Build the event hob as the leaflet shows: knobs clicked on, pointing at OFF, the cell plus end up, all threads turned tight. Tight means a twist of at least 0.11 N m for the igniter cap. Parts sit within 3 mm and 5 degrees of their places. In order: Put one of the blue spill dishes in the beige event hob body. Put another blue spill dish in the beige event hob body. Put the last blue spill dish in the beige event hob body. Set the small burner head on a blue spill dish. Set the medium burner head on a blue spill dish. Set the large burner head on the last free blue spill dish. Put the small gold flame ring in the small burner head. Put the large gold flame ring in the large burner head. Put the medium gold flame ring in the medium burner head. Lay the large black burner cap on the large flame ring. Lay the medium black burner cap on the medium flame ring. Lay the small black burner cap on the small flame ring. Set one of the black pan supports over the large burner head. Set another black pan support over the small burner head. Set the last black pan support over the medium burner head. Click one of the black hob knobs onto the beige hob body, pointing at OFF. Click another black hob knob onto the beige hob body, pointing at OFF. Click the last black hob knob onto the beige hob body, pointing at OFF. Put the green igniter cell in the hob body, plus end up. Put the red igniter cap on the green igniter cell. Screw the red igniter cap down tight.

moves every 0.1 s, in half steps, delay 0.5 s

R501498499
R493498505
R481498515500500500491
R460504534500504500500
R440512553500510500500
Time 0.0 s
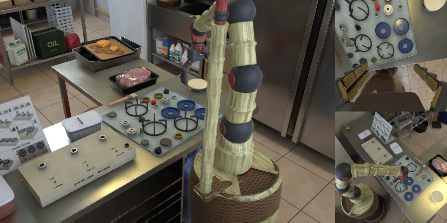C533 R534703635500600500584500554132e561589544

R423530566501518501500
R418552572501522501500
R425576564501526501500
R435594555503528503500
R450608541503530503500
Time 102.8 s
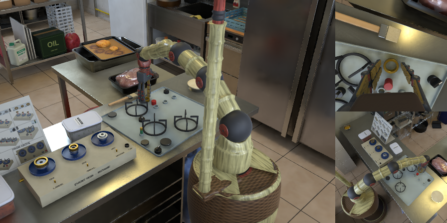C533 R465765698500600500549500587058e516658612

hold
hold
R501494496
hold
hold
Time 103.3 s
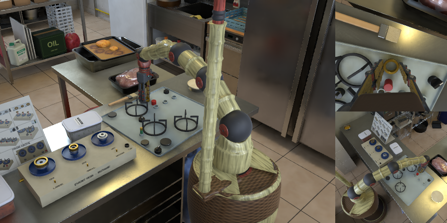C533 R465766698500600500549500587049e516658612

R503496497
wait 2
R503478497
R503454497
R501418496
R499396486500502500500
R491388465500504500500
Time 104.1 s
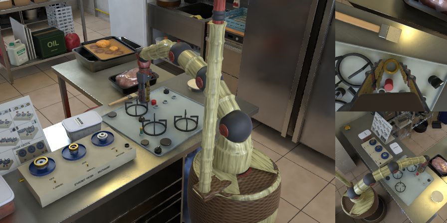C533 R465765697500600500549500587049e516658612

R481396440500506500500
R468420410499508499500
R459446386497510500500
R454474374497510500500
R452488370497510500500
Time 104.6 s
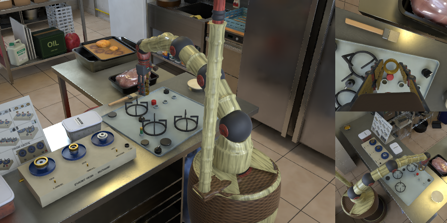C533 R464747695500600501550500587049e517646607

R454496368497512500500
R454496368497512500500
R454496368497512500500
R454496368497512500500
R454496368499514501500
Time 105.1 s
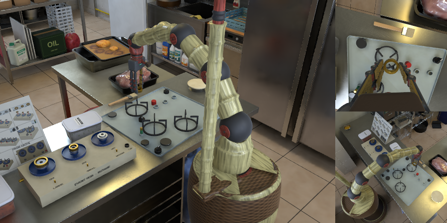C533 R454735667500600501557500582049e516627589

R455496370499512501500
R454496368499512501500
R454498368497512500500
R454500368497510500500
R454498371497510500500
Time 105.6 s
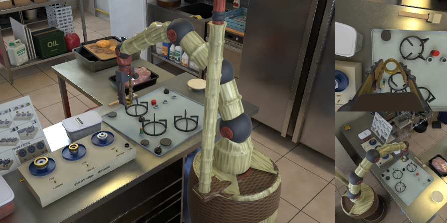C533 R442735634500600501566500575049e513617572

R456500375497508500500
R459500381499508501500
R465504397499506501500
R472504420
R484508449
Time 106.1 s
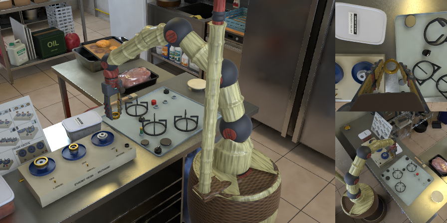C533 R430736601500600501573499569049e510612556

R491510474
R498506490
hold
R504496498
R504496498
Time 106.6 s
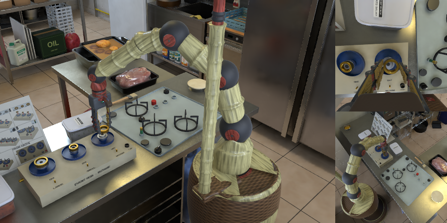C533 R422738578500600501576500565049e506612546

hold
hold
hold
hold
hold
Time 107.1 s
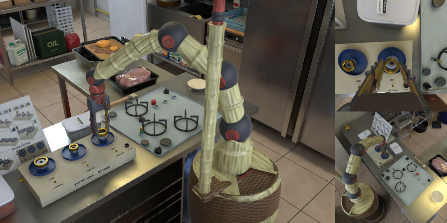C533 R421739577500600500576500565049e505612546

hold
hold
R504496501
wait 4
R500496503
R499496507
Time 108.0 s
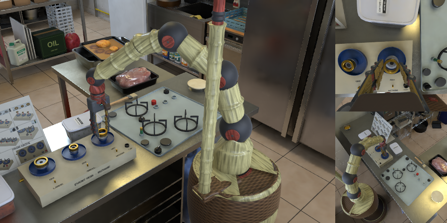C533 R421739577500600500576500565049e505612546

R499500507
R502502504
R503504500
R504504498
R504506498
R503506500
R503506500
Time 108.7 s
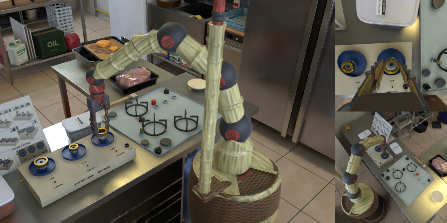C533 R421740578500600500576500565049e504613547

R503506500
hold
R503496500
R504496498
hold
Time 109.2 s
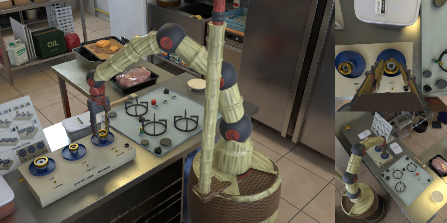C533 R421742578500600500576500565049e503614547

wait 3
R503496500500500500512
hold
hold
R501494499
hold
hold
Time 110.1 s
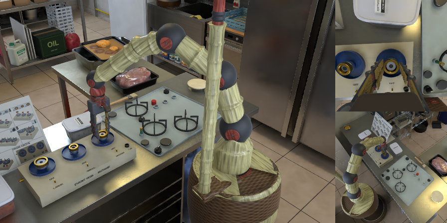C533 R421743578500600500576500565049e503614547

hold
hold
R506480500
R510464501500502500511
R531454504500504500500
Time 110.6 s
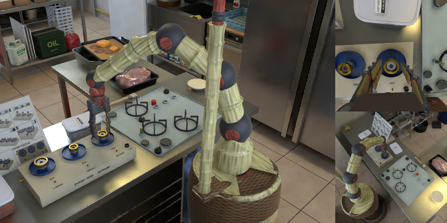C533 R421743578500600500576500565061e503614547

R561458509500506500500
R599466515500512500500
R625474522500518500500
R640484523499524499500
R642490524499526499500
R642498524500530497500
R642506524501530499500
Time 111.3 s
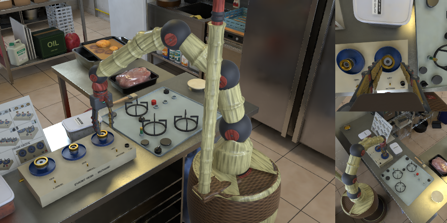C533 R428735580500600500578500563063e514607546

R640518523500530497500
R637532523500530497500
R625556522500528497500
R606576519501524496500
R573588511501518496500
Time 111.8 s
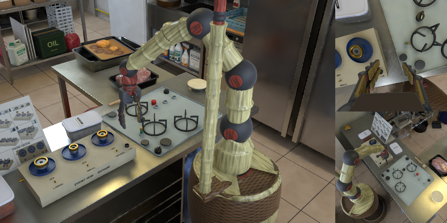C533 R462732586499600500590501544072e536598542

R543584506501512499500
R520566502
R510542501
R504518501
R504506498
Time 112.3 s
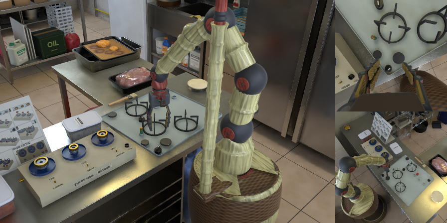C533 R492745591499600499597501522072e543599545

hold
hold
hold
hold
hold
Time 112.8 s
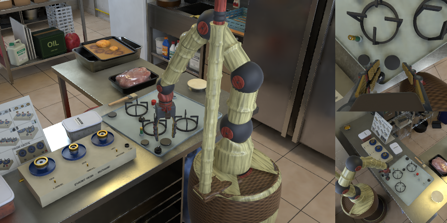C533 R496758592500600500598500519072e539603550

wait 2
R503512503
R504526504500500500477
R504532504
R503526503
R504514498
hold
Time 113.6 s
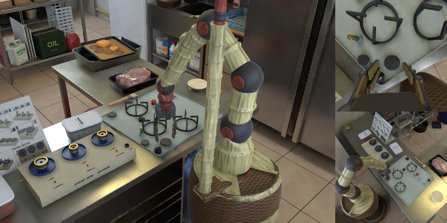C533 R496759592500600500598500519072e539603551

hold
hold
hold
R500478500
R497458497
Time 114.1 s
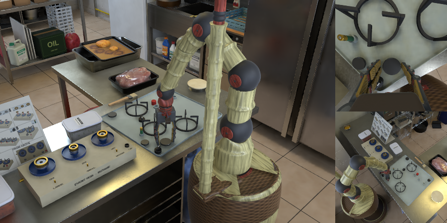C533 R496765593500600500598500519059e536606554

R484426491500498500500
R469408481500496500500
R437402471500492500500
R415412460500490500500
R394430451499488499500
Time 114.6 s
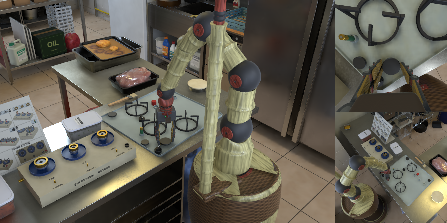C533 R495762593500600500598500519058e537604552

R385444446497486500500
R382458443499486501500
R380466442497486503500
R379476441497484503500
R376482441497484503500
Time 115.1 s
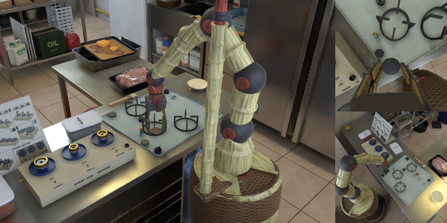C533 R479741584501600501597499525058e540598541

R376486441499482501500
R377490440499482501500
R377492440500484503500
R377496440500484503500
R374496440499484504500
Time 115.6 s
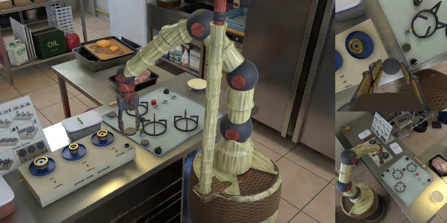C533 R449734570501600500593499538058e526601539

R376498441497484503500
R376496441499484501500
R376498441500484503500
R376498438500486503500
R377500440499488504500
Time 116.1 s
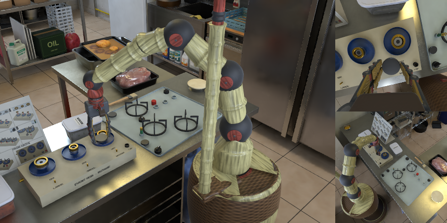C533 R418733555501600501586499550058e506609536

R380500442499488504500
R389504447500490503500
R406504452500492503500
R427506462
R455506476
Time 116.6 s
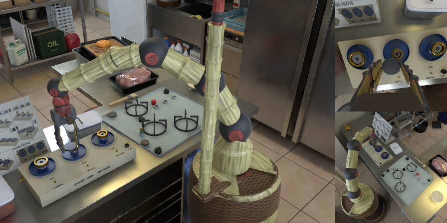C533 R386733540501600500580499561058e484626531

R478508489
hold
hold
hold
hold
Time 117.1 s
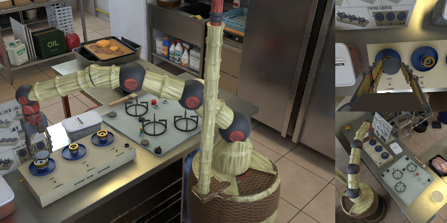C533 R364736529501600500576499565058e468645526

hold
hold
hold
hold
hold
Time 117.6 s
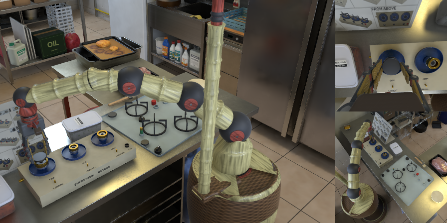C533 R363737529500600500576500565058e467647526

hold
R507494498
hold
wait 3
R507494495
R511494494
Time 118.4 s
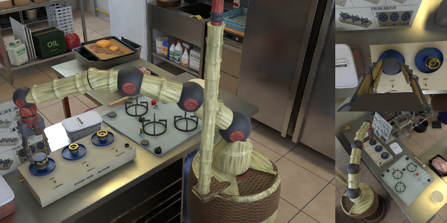C533 R363737529500600500576500565058e468646526

R511496494
R508500497
R506504500
R504506498
R504504498
R504504498
R506502500
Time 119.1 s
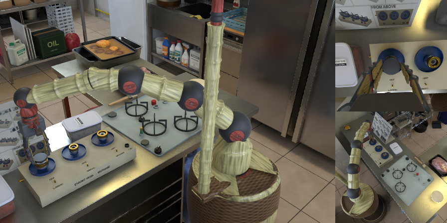C533 R364737528500600500576500565058e468645526

R506504500
hold
hold
R503498500500500500512
hold
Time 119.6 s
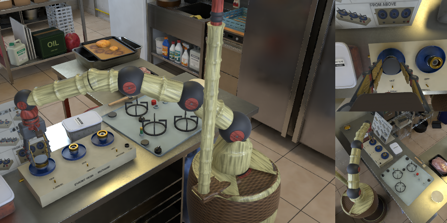C533 R364740528500600500576500565058e468646526

hold
hold
hold
hold
hold
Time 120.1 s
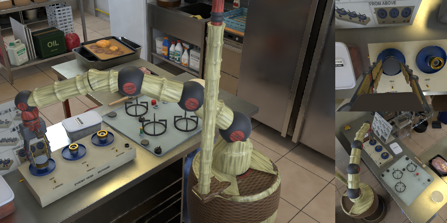C533 R364740528500600500576500565059e468647526

hold
R506480500
R507466507500500500494
R517458529500498500500
R532464558
R547472592500496500500
R557476617500496500500
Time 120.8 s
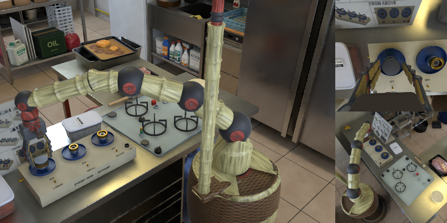C533 R364741528500600500576500565070e468646526

R563482628500494500500
R562486629500494500500
R563490628501492499500
R565492629501492499500
R562492629501492499500
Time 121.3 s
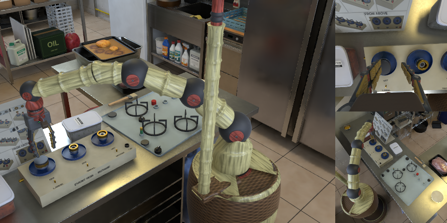C533 R370733541500600500575500567064e475637534

R563494631501492499500
R563496631501490499500
R563498631503490500500
R562500629503492500500
R563504628503492500500
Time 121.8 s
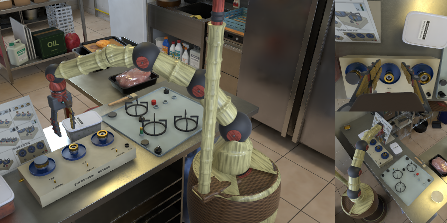C533 R385731574500600499570501571064e484629549

R563510628500492500500
R563516628500492500500
R562524629501492499500
R560534625503492500500
R557554614503494500500
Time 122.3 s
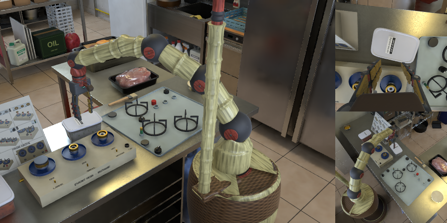C533 R400731608500600500565500576064e491629564

R552568602503494500500
R537578576
R524578548501496501500
R513562519
R506540505
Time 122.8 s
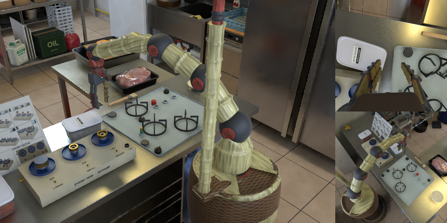C533 R414738640500600499559501581064e495638581

R503516497
R503504497
hold
R503496500
hold
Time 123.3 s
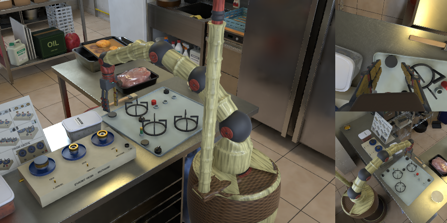C533 R421756655500600499556501583064e494648589

hold
hold
R501496499
hold
R503496497
hold
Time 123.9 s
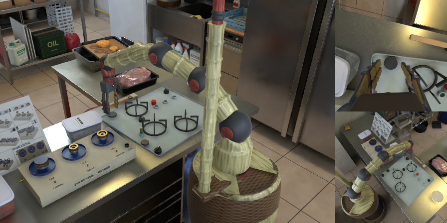C533 R420758655500600500556500583064e494649589

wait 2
R503512497
R503526497500500500477
R504534496
R503524500
R504512498
hold
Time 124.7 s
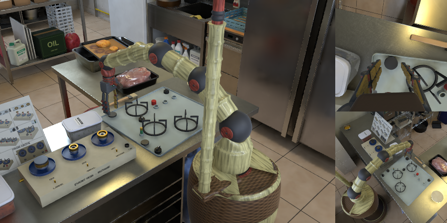C533 R420759655500600500556500583064e494649589

hold
hold
hold
R503478497
R501456496
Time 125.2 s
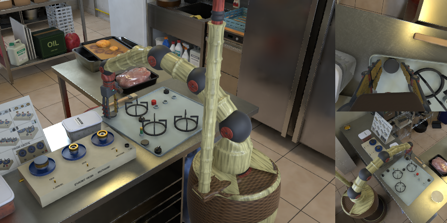C533 R420765654500600500556500583055e493652590

R502420489501504501500
R505396473500506500500
R504382445500508500500
R503390418500510500500
R503416391499512499500
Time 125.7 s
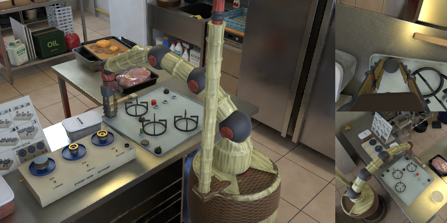C533 R420762654500600500556500583049e494650589

R504440372499514499500
R503464364499514499500
R503478361499514499500
R505490358496514499500
R504496357496514499500
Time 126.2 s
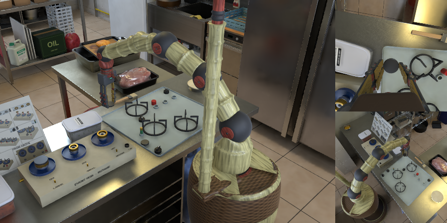C533 R421737639499600501562500578049e499630577

R503500361497512500500
R503502367499510499500
R504504386499508499500
R503508409497506500500
R504512442
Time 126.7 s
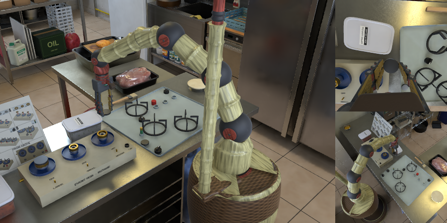C533 R421733604500600501572500570049e505616558

R504514469
hold
R504500496500500500500
hold
hold
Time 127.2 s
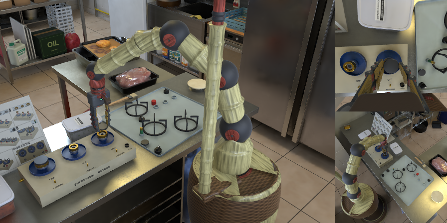C533 R422735578500600500576500565049e507611546

hold
hold
hold
hold
hold
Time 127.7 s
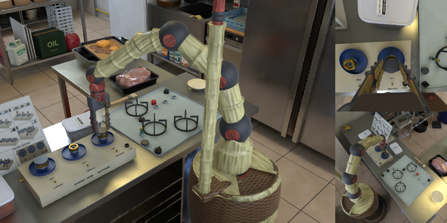C533 R422737577500600500576500565049e506611546

R503494500
R500496503
R496496507
R498500506
R500502503
R503506500
R504506498
R504506498
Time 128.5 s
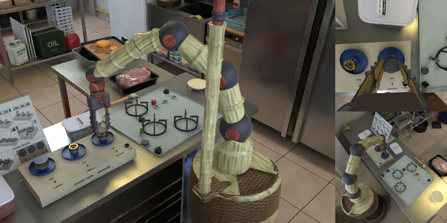C533 R421737578500600500576500565049e506612546

R503504500
R503504500
R503504500
R501502499
R503496500
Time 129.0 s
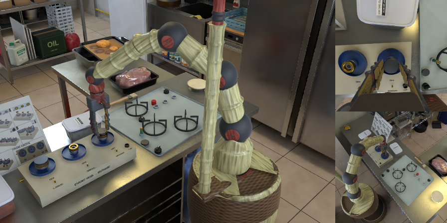C533 R421739578500600500576500565049e505613547

hold
hold
hold
hold
hold
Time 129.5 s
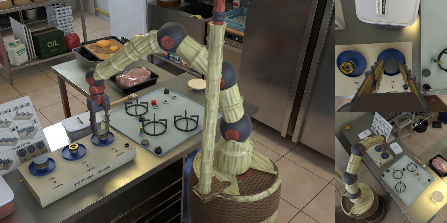C533 R421740578500600500576500565049e504614547

R503496500500500500513
hold
R501494499
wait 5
R504478498
R506456500500502500494
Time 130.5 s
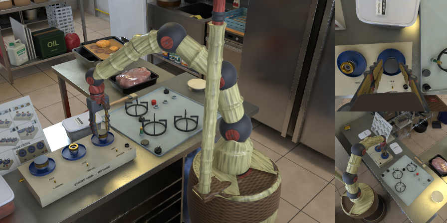C533 R420740578500600500576500565061e504613547

R516422503501514501500
R533404505500530500500
R562398512499548501500
R589414520499562499500
R617444528499576499500
R629472532499586499500
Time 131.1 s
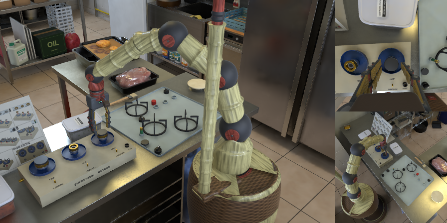C533 R421732578500600500578500563063e508610546

R632508532499590499500
R622538528500590497500
R603578522500590497500
R580604518500588497500
R558624513500582497500
